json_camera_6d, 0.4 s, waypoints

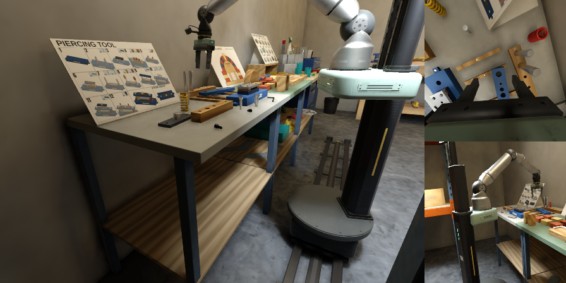R -47 -373 1034, -8 95 31, -62 -29 72, 75. Base. Camera 1020, -3 -93 -38
{"arm": {"position": [-0.047, -0.373, 1.034], "rotation": [-0.777, 0.141, -0.614, -0.625, -0.292, 0.724], "gripper": 0.075}, "base": [0.000, 0.000, 0.000]}

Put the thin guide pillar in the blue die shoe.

{"arm": {"position": [-0.142, -0.393, 1.061], "rotation": [-0.854, 0.045, -0.519, -0.505, -0.312, 0.805], "gripper": 0.075}, "base": [0.000, 0.000, 0.000]}
